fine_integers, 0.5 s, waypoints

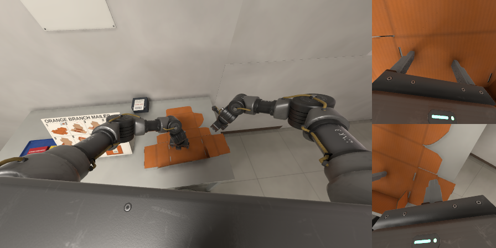R 568 -152 916, 20 17 -97, 75 -66 4, 0. L 465 70 816, 14 0 -99, -2 -100 0, 94. Base. Head 4 56. Camera 118 5 1613, 56 4 -83, 7 -100 0
56820,-15159,91595,-27723,-12563,-3834,0,46467,7007,81592,31325,-312,2226,9375,0,0,0,696,9786

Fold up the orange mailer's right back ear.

61389,-17159,85722,-30489,-4246,-4056,6,46472,7004,80492,31319,-315,2228,9400,-12,-1,-1,676,9782
